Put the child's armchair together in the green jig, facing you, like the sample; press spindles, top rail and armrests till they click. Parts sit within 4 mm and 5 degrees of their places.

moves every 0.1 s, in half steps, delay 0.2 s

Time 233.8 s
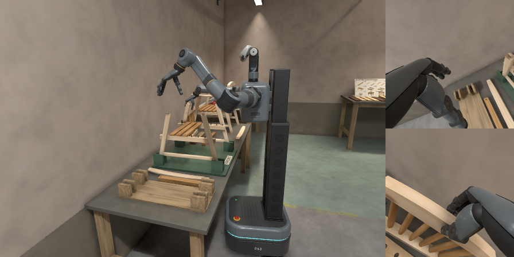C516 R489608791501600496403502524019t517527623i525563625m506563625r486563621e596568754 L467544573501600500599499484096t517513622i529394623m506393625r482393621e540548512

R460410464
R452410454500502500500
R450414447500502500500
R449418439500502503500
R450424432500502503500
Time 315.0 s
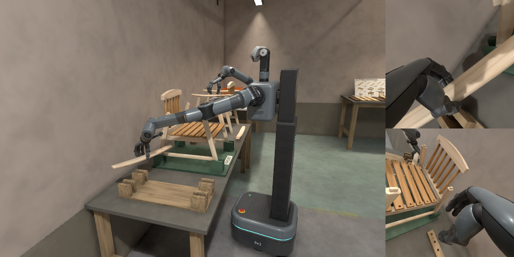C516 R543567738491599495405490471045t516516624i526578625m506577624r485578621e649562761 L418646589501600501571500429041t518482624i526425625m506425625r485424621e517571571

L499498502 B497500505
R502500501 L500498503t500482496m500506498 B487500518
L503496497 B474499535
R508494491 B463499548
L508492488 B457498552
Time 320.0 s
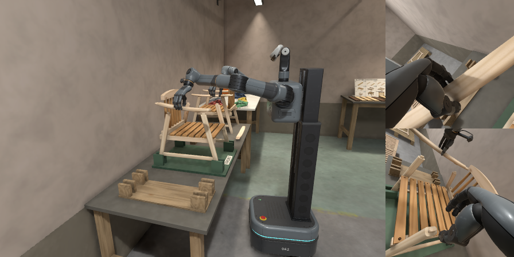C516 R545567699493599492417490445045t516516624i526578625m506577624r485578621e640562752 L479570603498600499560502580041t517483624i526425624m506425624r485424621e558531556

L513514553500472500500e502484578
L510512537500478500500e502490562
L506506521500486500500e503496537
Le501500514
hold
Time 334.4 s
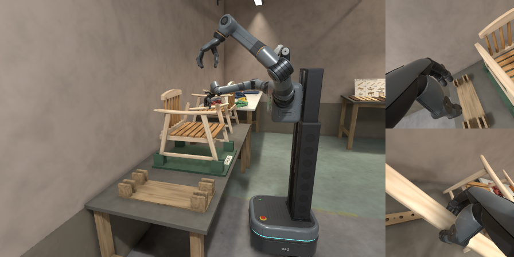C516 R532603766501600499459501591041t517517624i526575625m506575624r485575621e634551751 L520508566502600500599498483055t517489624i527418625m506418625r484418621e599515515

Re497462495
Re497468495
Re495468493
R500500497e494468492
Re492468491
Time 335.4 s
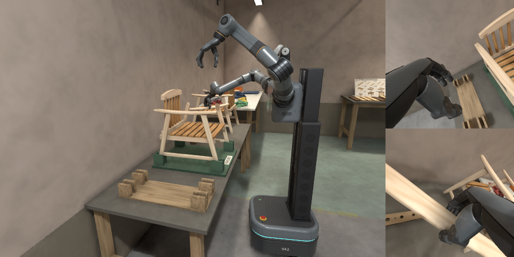C516 R532603766501600500459501591041t517517624i526575625m506575624r485575621e632532747 L520508566502600499599498483055t517489624i527418625m506418625r484418621e599515515

hold
R500498500
hold
R497494497
R481482494500504500500
R462468492500510500500
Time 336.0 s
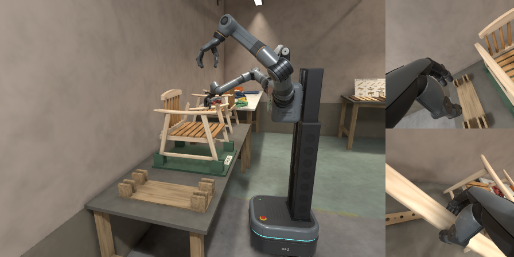C516 R532603766501600500459500591041t517517624i526575625m506575624r485575621e631530747 L520508566502600499599498483055t517489624i527418625m506418625r484418621e599515515

R445454482501514498500e440482475
R437442473501518498500
R437432460500522500500
R448434450500526500500
R464438438500528500500
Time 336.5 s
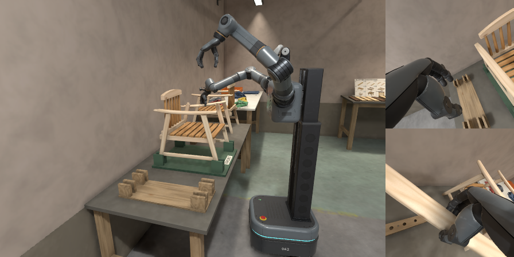C516 R521594763501600500468500595041t516517624i526575625m506575624r485575621e619527742 L520508566502600499599498483055t517489624i527418625m506418625r484418621e599515515

R480444428500528500500
R496448415503530500500e464472459
R509452406501532498500e470470459
R514458399500532500500e471474460
R514468397500534500500
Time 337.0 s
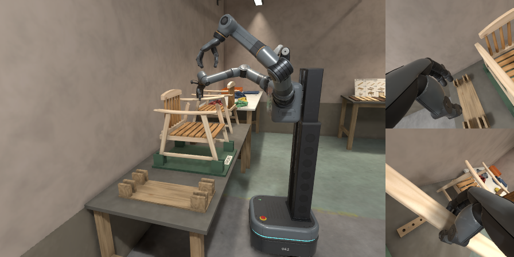C516 R512578745501600501494500600041t516517624i526575625m506575624r485575621e605522731 L520508566502600499599498483055t517489624i527418625m506418625r484418621e599515515

R511484400501534498500t500519496
R506500406500532497500e460486445
R503512419500528497500e467480440
R503516437500522500500e476478445
R503510469e487486468
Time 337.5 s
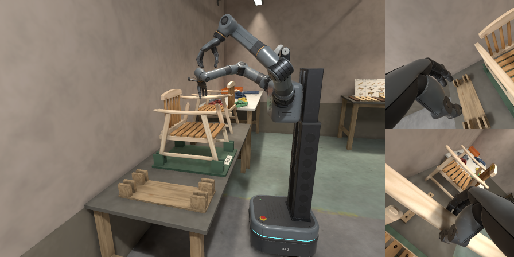C516 R515572718501600501525498597041t516517623i526575625m506575624r485575621e596517719 L520508566502600499599498483055t517489624i527418625m506418625r484418621e599515515

R502502491
R502500501498500499500
hold
hold
R503508500500502500500
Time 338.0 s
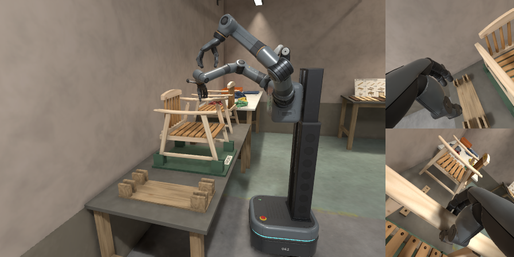C516 R515574710501600501535498594041t515517623i526574625m506575624r485575621e592514712 L521508566502600500599498483055t517489624i527418625m506418625r484418621e599515515

R504520501500504503500
R503526503
R502524501t502519496
R500514500
hold
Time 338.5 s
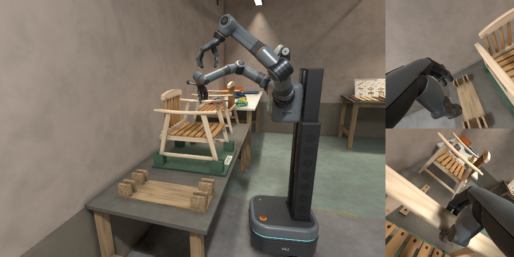C516 R515578710500600501536499593041t515517623i526574625m506575624r485575621e592515712 L520508566502600500599498483055t517489624i527418625m506418625r484418621e599515515

R501498498
hold
hold
hold
R500504500t504530492i499484497m500492498r500496499
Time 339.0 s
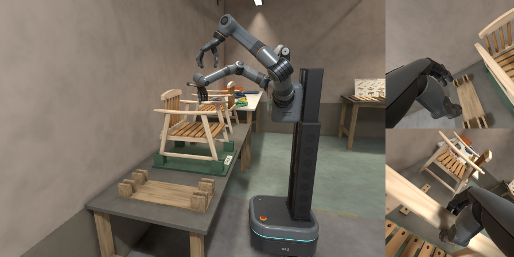C516 R515580710500600501536499593041t516517623i526575625m506575624r485575621e592516713 L520508566502600500599498483055t517489624i527418625m506418625r484418621e599515515

R500512500t505543485i498476494m500487497r500494499
R501514498t506544483i498475493r500493499
R501518498t506544483i498474492m500486496r500493499
R500526500t506544483r500493499
R500530500r500493499
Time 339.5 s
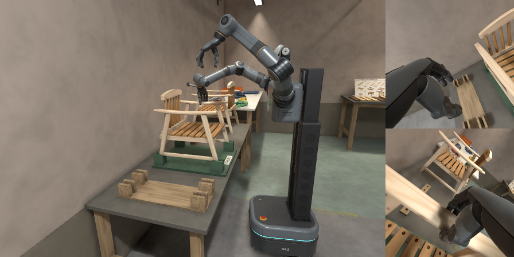C516 R515581710500600502536498593040t516518623i526574625m506575624r485575621e591517713 L521508566501600500599498483055t517489624i527418625m506418625r484418621e599515515

Ri498473492r500494499
R500526500
R500514500
R500500500
R500498500
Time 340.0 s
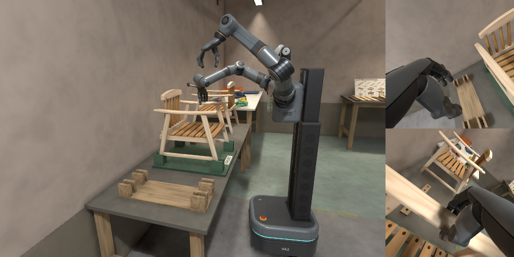C516 R515581710499600502536498593039t516518623i526574625m506575624r485575621e591517713 L521508565501600500599499483055t517489624i527418625m506418625r484418621e599515515

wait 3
R500500500t504535490i498480495m500490498r500495499
Rt501512498i499493499m500496499r500498500
Rt500499500i500501500m500501500r500501500
Rt500499500i500501500m500501500
Rt500499500i500502500m500502500r500502500
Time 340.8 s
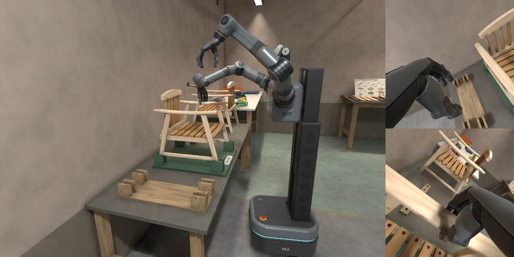C516 R515581710500600501536499593040t516518624i526574625m506575624r485576621e591517713 L521508566502600500599498483055t517489624i527418625m506418625r484418621e599515515

Rt500499500i500502500m500502500r500503500
Rt500494500i501505500m500506500r499506500
Rt501489500i501511500m500511500r499511500
Rt501487500i501515500m500515500r499515500
Rt501487500i501515500m500515500r499515500
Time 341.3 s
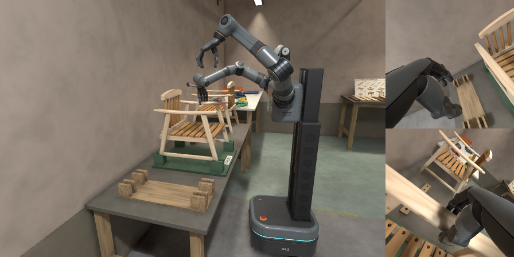C516 R515581710500600501536499593050t516513624i526579625m506580624r484581621e591517713 L520508566502600500599498483055t517489624i527418625m506418625r484418621e599515515

Ri501508500m500509500r499508500
Rt500496500m500503500r500502500
hold
hold
R502496501
R502478501
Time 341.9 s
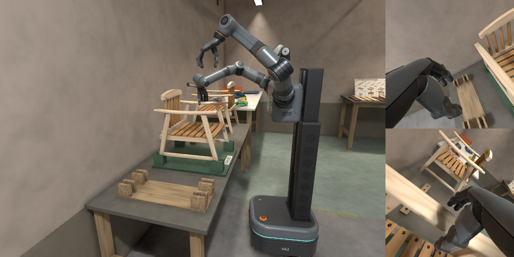C516 R515581710500600501536499593080t517498624i528595625m506596624r483595621e591517713 L520508566502600500599498483055t517489624i527418625m506418625r484418621e599515515

R502460501e506482492
R502454507e511478493
R506454515e514474496
R513456532e521470502
R515458541e526476509
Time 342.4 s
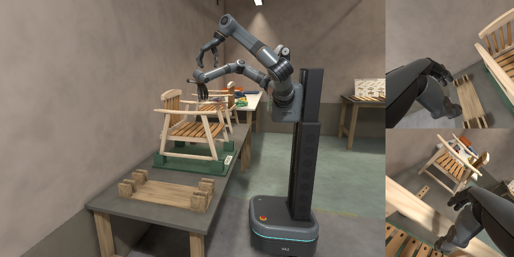C516 R516573711500600501536499593080t517498624i528595625m506595624r483595621e593514712 L520508566502600500599498483055t517489624i527418625m506418625r484418621e599515515

R515466541
R513472537
R511478533
R511478530
R511476533
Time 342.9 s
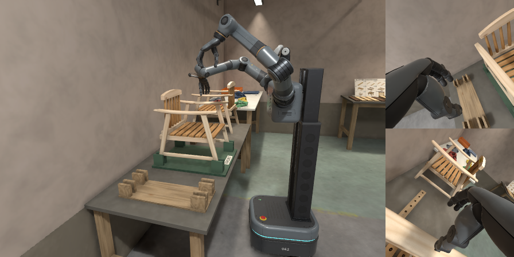C516 R519563721500600501536499593080t517498624i528595625m506595624r483595621e599509715 L521508566502600500599498483055t517489624i527418625m506418625r484418621e599515515

R513472540
R517466548
R519464552
R515468547e521490512
R512476536
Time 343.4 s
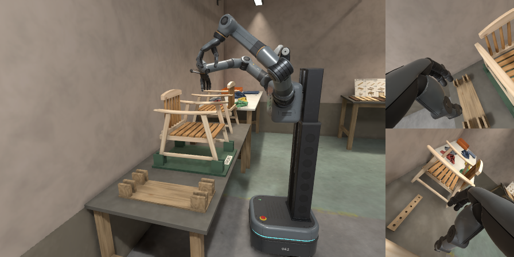C516 R523556732500600501536499593080t517498624i528595625m506595624r483595621e604508720 L520508566502600500599498483055t517489624i527418625m506418625r484418621e599515515

R507486519
hold
hold
hold
hold
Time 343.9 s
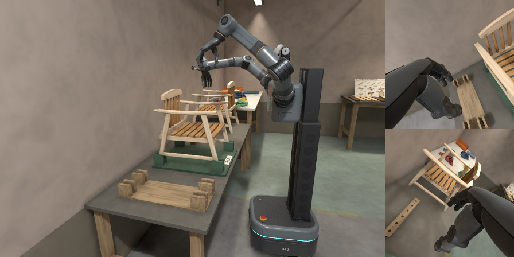C516 R525551738500600501536499593080t517498624i528595625m506595624r483595621e607506722 L520508566502600500599498483055t517489624i527418625m506418625r484418621e599515515

hold
hold
hold
hold
hold
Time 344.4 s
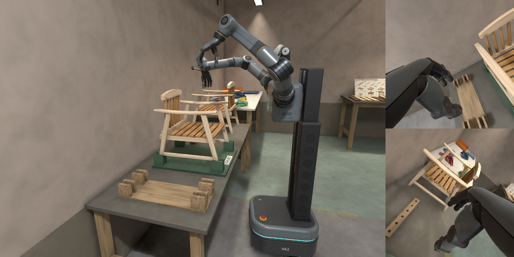C516 R525551738500600501536499593080t517498624i528595625m506595624r483595621e607506722 L521508566502600500599498483055t517489624i527418625m506418625r484418621e599515515

hold
hold
hold
hold
hold
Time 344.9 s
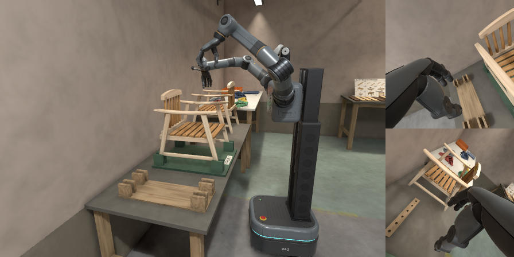C516 R525551738500600501536499593080t517498624i528595625m506595624r483595621e607506722 L520508566502600500599498483055t517489624i527418625m506418625r484418621e599515515

done
